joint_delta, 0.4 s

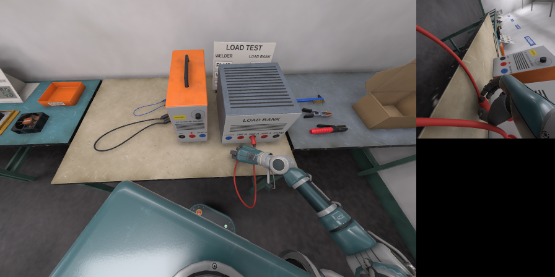R joints 25 43 -59 104 80 -35 -87, 435 -4 16, 47 28 -84, -30 94 15, 29, tips 13 26 124, 24 70 125, 6 70 125, -10 40 66, -21 40 59. Torso joints 767. Base. Head 24 60. Camera 111 23 671, 46 21 -87, 41 -91 0

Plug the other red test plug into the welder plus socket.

R501499500500501499500498t503502501i500497500m500497500r500500500l500500499 B500500500
